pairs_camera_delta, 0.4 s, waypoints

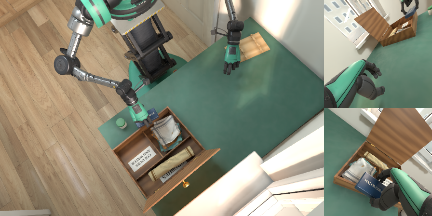R -82 49 1352, 12 34 93, 49 80 -35, 49, tips 16 14 124, 24 79 125, 6 78 125, -10 42 56, -22 42 51. L 342 -205 1418, 9 56 82, 17 -82 54, 30, tips 15 -24 125, 24 -69 125, 6 -69 125, -10 -40 66, -21 -39 60. Base. Camera 2203, -12 -33 -93

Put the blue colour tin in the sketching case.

R: position x=-22 y=+147 z=-37 rotation rx=-1.0 ry=-2.4 rz=-6.6 grip=-15 thumb thumb_x=+1 thumb_y=+24 thumb_z=-4 index index_x=-1 index_y=-10 index_z=-1 middle middle_x=-1 middle_y=-15 middle_z=-3 ring ring_x=+0 ring_y=+0 ring_z=+0 little little_x=+1 little_y=-1 little_z=+1 | L: position x=+0 y=+0 z=+0 grip=-1 thumb thumb_x=+0 thumb_y=+0 thumb_z=+0 index index_x=+0 index_y=+0 index_z=+0 middle middle_x=+0 middle_y=+0 middle_z=+0 ring ring_x=+0 ring_y=+0 ring_z=+0 little little_x=+1 little_y=+0 little_z=-1
